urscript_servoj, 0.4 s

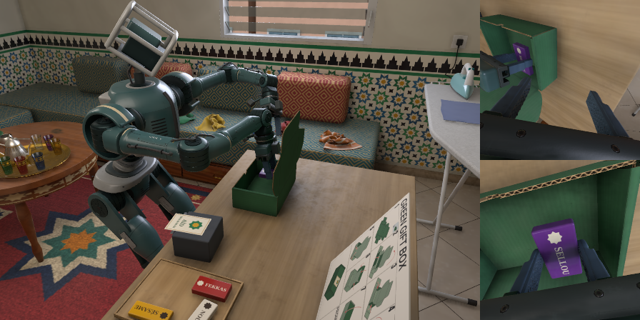R joints 87 5 -85 78 -105 91 -107, 508 47 67, 21 0 -98, 0 100 0, 50. L joints 97 77 -91 114 113 -59 25, 454 243 143, 30 -57 -76, 21 82 -53, 80. Torso joints 288. Base. Camera 837 -1051 725, -34 82 -47, 93 37 -2
servoj([1.5241, 0.0797, -1.4844, 1.3677, -1.8344, 1.5844, -1.8623]) # right
rq_move(140) # right
servoj([1.6968, 1.3372, -1.5855, 1.9815, 1.9674, -1.0279, 0.4441]) # left
rq_move(69) # left
set_torso([0.288])
set_base([0.000, 0.000, 0.0000])

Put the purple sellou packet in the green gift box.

servoj([1.4560, 0.0691, -1.5378, 1.3426, -1.8907, 1.5062, -1.8587]) # right
rq_move(147) # right
servoj([1.6963, 1.3382, -1.5854, 1.9819, 1.9681, -1.0273, 0.4432]) # left
